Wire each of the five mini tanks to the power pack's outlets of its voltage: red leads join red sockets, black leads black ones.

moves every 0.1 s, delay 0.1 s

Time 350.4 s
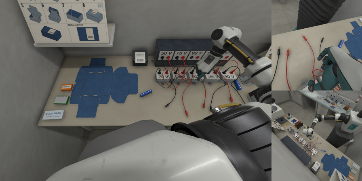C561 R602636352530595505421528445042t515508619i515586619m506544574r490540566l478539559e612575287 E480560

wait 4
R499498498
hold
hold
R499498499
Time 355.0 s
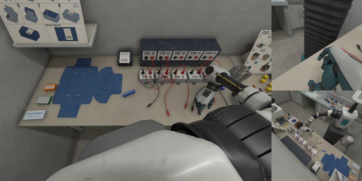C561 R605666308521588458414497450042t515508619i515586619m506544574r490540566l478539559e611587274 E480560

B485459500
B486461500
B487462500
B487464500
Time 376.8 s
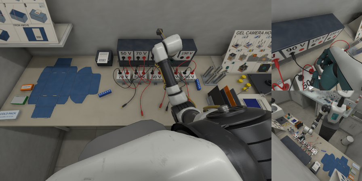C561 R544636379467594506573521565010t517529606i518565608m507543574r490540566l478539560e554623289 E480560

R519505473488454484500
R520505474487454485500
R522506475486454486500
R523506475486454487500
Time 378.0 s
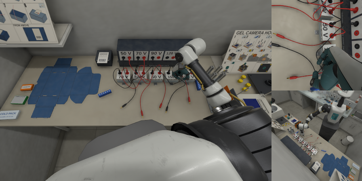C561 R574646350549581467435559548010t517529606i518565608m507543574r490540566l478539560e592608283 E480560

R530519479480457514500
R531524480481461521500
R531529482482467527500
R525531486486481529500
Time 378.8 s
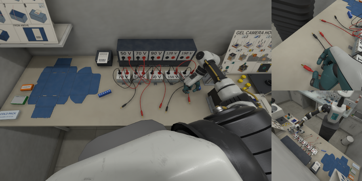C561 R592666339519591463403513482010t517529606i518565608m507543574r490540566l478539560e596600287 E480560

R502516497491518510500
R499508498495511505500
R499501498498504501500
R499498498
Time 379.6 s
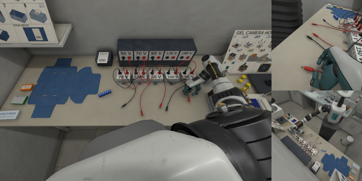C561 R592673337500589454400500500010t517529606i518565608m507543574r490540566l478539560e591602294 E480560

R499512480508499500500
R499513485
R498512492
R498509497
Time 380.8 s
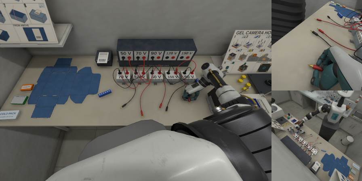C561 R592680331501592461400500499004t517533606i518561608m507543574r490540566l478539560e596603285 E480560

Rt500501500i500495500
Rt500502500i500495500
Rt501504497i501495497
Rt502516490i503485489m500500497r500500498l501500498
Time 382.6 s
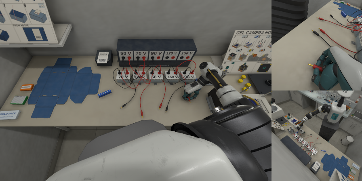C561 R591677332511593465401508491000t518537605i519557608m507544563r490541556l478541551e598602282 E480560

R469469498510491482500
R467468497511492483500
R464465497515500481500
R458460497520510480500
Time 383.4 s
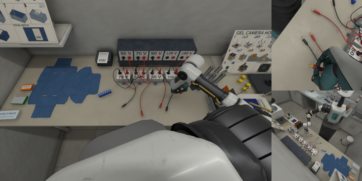C561 R568651334554584492417555513000t518537605i518557608m507545563r490543556l478541551e604600270 E480560

R488484517520549502500
R490488518518549505500
R491491518517549507500
R492493519516549509500
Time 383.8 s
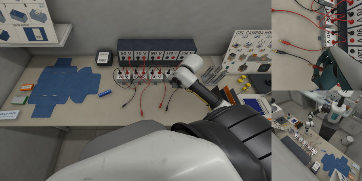C561 R563645339546587483445543572000t518537605i518557608m507545563r490543556l478541551e599607267 E480560

R493495520515549511500
R494496522515549512500
R494496524515548512500
R494496526515549513500
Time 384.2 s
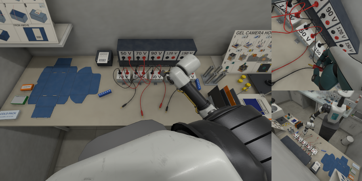C561 R560644347521596480496521598000t518537605i518557608m507545563r490543556l478541551e588616266 E480560

R494496528515548513500
R495497530515549514500
R494498532516548514500
R492500533515549513500
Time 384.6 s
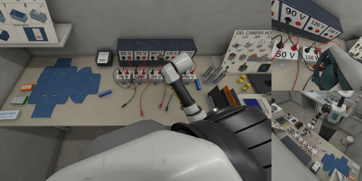C561 R558643358494600494554508584000t518537605i518557608m507545563r490543556l478541551e572624270 E480560

R487503536515549512500i508471473
R480507538514549510500
R474510539513546508500
R468511535511538505500
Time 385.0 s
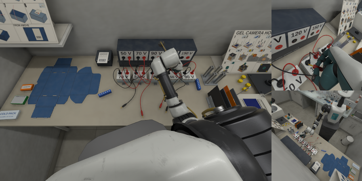C561 R553644372483596522593508537000t518537605i518557608m507545563r490543556l478541551e552627279 E480560

R471508527508527502500
R481504514
R493500504502505500500
hold
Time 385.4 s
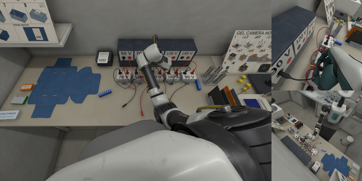C561 R544648383491592537600510500000t518537605i518557608m507545563r490543556l478541551e534624289 E480560

R501498498t504526481i508471472
hold
hold
R499505509
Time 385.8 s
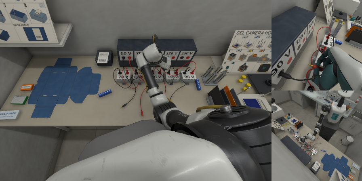C561 R544648384491592538599510500000t518538605i518557608m507545563r490543556l478541551e534624289 E480560

R499511519500501500500
R499516528
R499517530501501500500
R499514527
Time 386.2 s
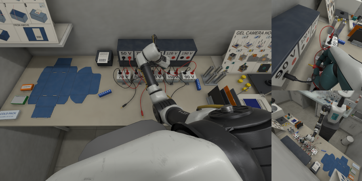C561 R544653391491592538599510499000t518538605i518557608m507545563r490543556l478541551e533620296 E480560

R499509521
R499503514
R499500508t505528477i508470474
R499498506
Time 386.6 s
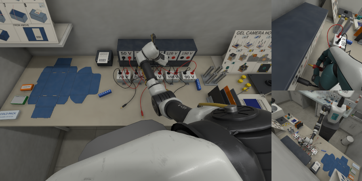C561 R544656398491592538599510499000t518538605i518557608m507545563r490543556l478541551e532617300 E480560

R499498504
R500498503
hold
hold
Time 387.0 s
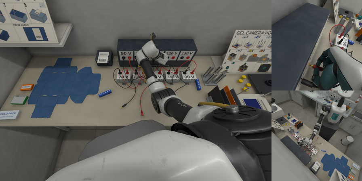C561 R544656401491592538599510499000t518538605i518557608m507545563r490543556l478541551e532615302 E480560

hold
R499498504500502500500
R499497508500504500500
R499497511500505500500
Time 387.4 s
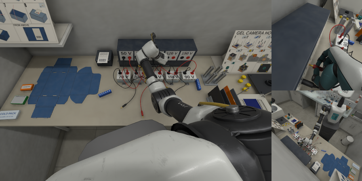C561 R544656401491592538599510498000t518538605i518557609m507545563r490543556l478541551e531615303 E480560

R499497511499506500500
R500497510499509500500
R500497511499511500500
R501497509500501500500
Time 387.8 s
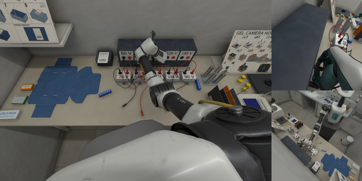C561 R544656405494592538599510490000t517538605i518558609m507545563r490543556l478541551e529610309 E480560

R502497508502491500500
R502498508502495500500t507527479
R501499508500506500500
R501499508500507500500
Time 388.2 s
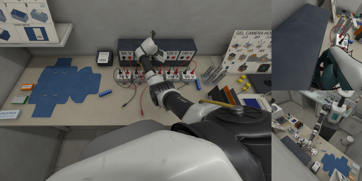C561 R544656406493592538599510493000t515539604i518558609m507545563r490543556l478541551e530610310 E480560

R501498507500499500500
hold
hold
hold
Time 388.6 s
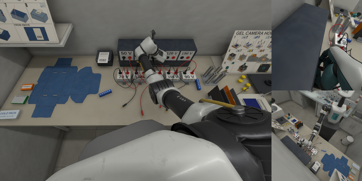C561 R544656406494592538599510490000t514539604i518558609m507545563r490543556l478541551e529609311 E480560

R501499502501495500500t506521485i506474481
R501499498502491500500t502508496i502490495
R501499497501491500500t500499500i500501500
R500498497t499497500i499504500
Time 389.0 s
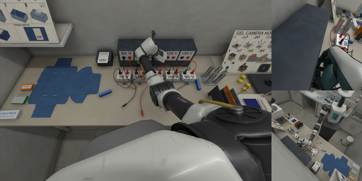C561 R544656405492592539599510496000t515538605i518558609m507545563r490543556l478541551e531612307 E480560

R500490495t499496501i499506500
R501481489t501494501i499506499m500499505r500498504l500500503
R501473479t503495501i500503499m500498507l500499503
R501473471m500499507r500498507l501498506
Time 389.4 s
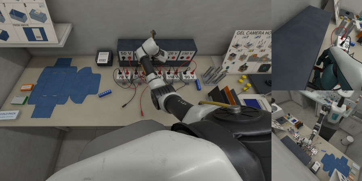C561 R544653403491592538599510499006t514533606i518563609m507544564r490542556l478541552e531613305 E480560

R501481477i500499500m499500506r500500504
R500490488r500500502l500500503
Rm500501503r500500502l500500502
Rr500499503
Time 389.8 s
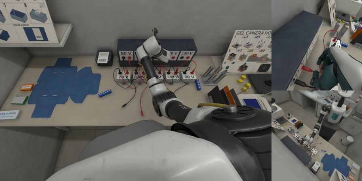C561 R544646396491592538599510499008t517530606i518564608m506543572r490541563l479540557e533618300 E480560

Rr500500502
Rr500500502l501500501
R500496497501500500500t500499501i500501500
R504485493506500500500
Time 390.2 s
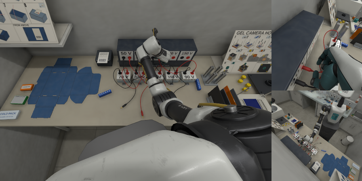C561 R544646396491592538599510499009t517530606i518564608m507544574r490540566l479539559e533618299 E480560

R511471488511500499500t500499500
R524458484513501497500
R537451482511504493500
R547451484508507489500
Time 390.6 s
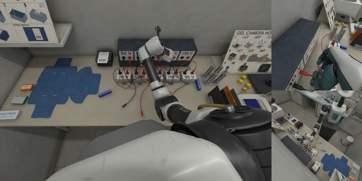C561 R548638393492587548600509500010t517529606i518565608m507544574r490540566l479539560e537621295 E480560

R550455487504509487500
R545463491501509488500
R536471494500508490500
R521482496500505493500
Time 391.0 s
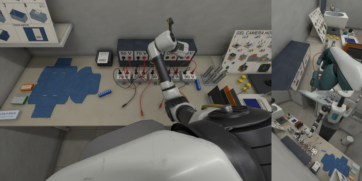C561 R569620388512584554599494489010t517529606i518565608m507544574r490540566l479539560e550620296 E480560

hold
R500497498500501499500
hold
hold
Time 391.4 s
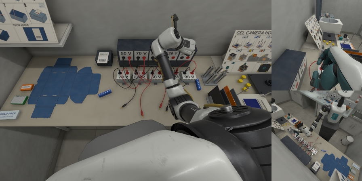C561 R573617387517583553598489486010t517529606i518565608m507544574r490540566l479539560e551619297 E480560

hold
R500497501501500499500
R500495502502499498500
R501493504505498497500
R501491506507498497500
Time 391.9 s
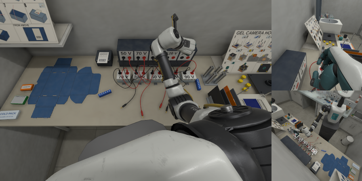C561 R573617388518582554598488486010t517529606i518565608m507544574r490540566l479539560e551619297 E480560

R501488508509497495500
R501485510511496494500
R500482511513495493500
R499479513514493492500
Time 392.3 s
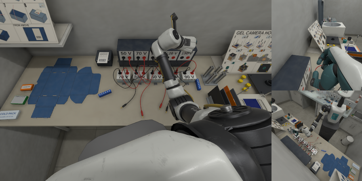C561 R574612392520574564598483488010t517529606i518565608m507544574r490540566l479539560e552620295 E480560

R496476514516492491500
R493474514517490490500
R489472513518489490500
R485470513518487489500
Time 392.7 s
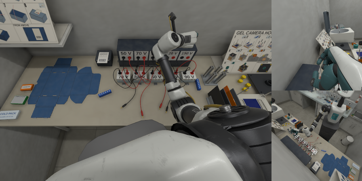C561 R573604398520559578597475493010t517529606i518565608m507544574r490540566l479539560e553621293 E480560

R481469512518485488500
R475470510518482487500
R469471508517480487500
R462473505517478487500
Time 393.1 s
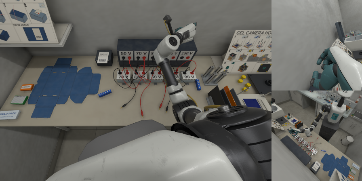C561 R564591404510535593591459506010t517529606i518565608m507544574r490540566l479539560e557622289 E480560

R457476502515477487500
R451482498513475486500
R447488495510473485500
R443495491508472485500
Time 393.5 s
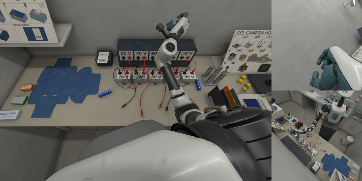C561 R547583405485518597578441522010t517529606i518565608m507544574r490540566l479539560e559624285 E480560

R441501487506471485500
R440504483504471484500
R439507479502471482500
R440510476501472480500
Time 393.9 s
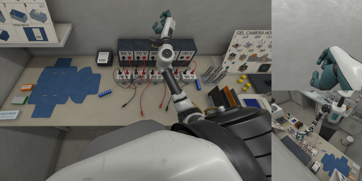C561 R527584401458516589557428540010t517529606i518565608m507544574r490540566l479539560e561624282 E480560

R444517473499473480500e513498496
R448523471497474479500e513497497
R454529470495476479500
R460533470493478479500
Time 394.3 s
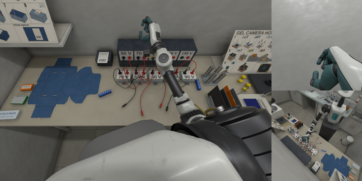C561 R505591392436531571520418554010t517529606i518565608m507544574r490540566l479539560e564624280 E480560

R467536470491480479500
R474538470490482480500
R481539471490484481500
R487539473490486482500
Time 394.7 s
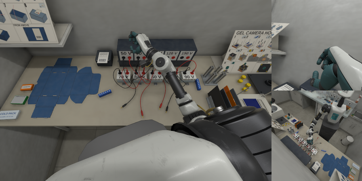C561 R492606380432555549484424563010t517529606i518565608m507544574r490540566l479539560e567624279 E480560

R492538475490488482500
R495535477490490484500
R498531479490492485500
R501527481491493487500
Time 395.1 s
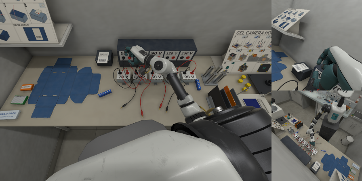C561 R489622370441574530458439567010t517529606i518565608m507544574r490540566l479539560e568624277 E480560

R503524484492494488500
R503520487493496490500
R503515489495497492500
R502510492496498494500
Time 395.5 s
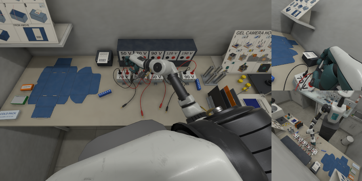C561 R490633363452586517443455569010t517529606i518565608m507544574r490540566l479539560e570624277 E480560

R501505495
R500501498500499498500
R499499499
hold
